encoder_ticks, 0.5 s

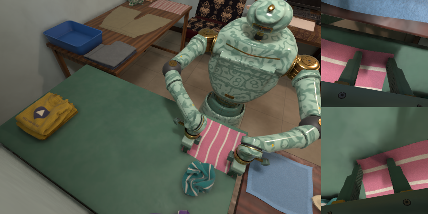R joints 102 16 -94 68 -123 100 111, 631 -92 773, 0 0 -100, -100 -1 0, 42. L joints 95 20 -81 71 113 -110 -5, 633 126 773, 0 1 -100, 100 0 0, 42. Torso joints 169. Base. Camera 1053 -38 1541, -57 -29 -77, -49 87 3
3214,2231,974,2821,650,3184,3312,42,3130,2280,1123,2851,3335,793,1990,42,169,0,0,2048

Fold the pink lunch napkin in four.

3212,2239,974,2841,647,3182,3324,25,3127,2289,1120,2872,3334,795,2001,25,168,0,0,2048
